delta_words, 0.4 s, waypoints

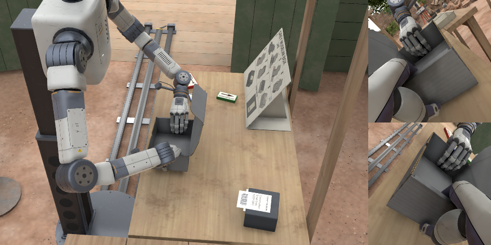R -65 1283 1208, 2 100 9, 15 -9 99, 6, tips 15 36 124, 21 56 125, 4 58 125, -13 58 122, -27 66 110. L -36 1301 1434, -3 90 -44, 8 45 89, 10, tips 16 -32 124, 20 -56 125, 5 -59 125, -13 -57 122, -28 -71 109. Base. Camera 2134, 0 66 75, 100 0 0

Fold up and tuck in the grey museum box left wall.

R right 60 near 5 cw 1 close 6t500508498i500495498m500499500r500497500l500498499 L right 50 tipnear 1 cw 1 tipleft 1 close 10t500494498i500503499m500500500r500501499l500500500 B500500500
